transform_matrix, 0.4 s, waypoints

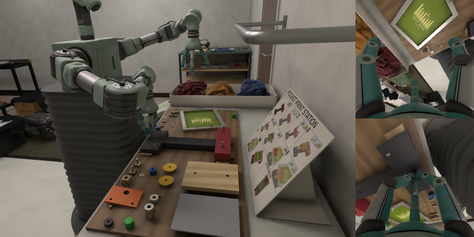R 325 -124 91, 0 0 -100, -59 81 0, 4, tips 0 -9 146, 9 6 146, -9 5 146. L 478 244 300, 0 0 -100, 0 -100 0, 142, tips 0 82 147, 71 -41 147, -71 -41 147. Base. Camera 656 -984 521, -21 90 -39, 98 20 -6
right matrix: -0.809 -0.587 -0.002 0.325 -0.587 0.809 0.001 -0.124 0.001 0.002 -1.000 0.091; gripper: 0.004; thumb: 0.000 -0.009 0.146; index: 0.009 0.006 0.146; middle: -0.009 0.005 0.146
left matrix: 1.000 0.000 -0.002 0.478 0.000 -1.000 -0.001 0.244 -0.002 0.001 -1.000 0.300; gripper: 0.142; thumb: 0.000 0.082 0.147; index: 0.071 -0.041 0.147; middle: -0.071 -0.041 0.147
base: 0.000 0.000 0.000

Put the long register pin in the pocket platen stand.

right matrix: -0.812 -0.583 -0.002 0.326 -0.583 0.812 -0.006 -0.126 0.005 -0.004 -1.000 0.075; gripper: 0.000; thumb: 0.000 -0.003 0.143; index: 0.001 0.000 0.141; middle: 0.000 0.001 0.141
left matrix: 1.000 0.001 -0.001 0.479 0.001 -1.000 0.000 0.244 -0.001 0.000 -1.000 0.300
base: 0.000 0.000 0.001
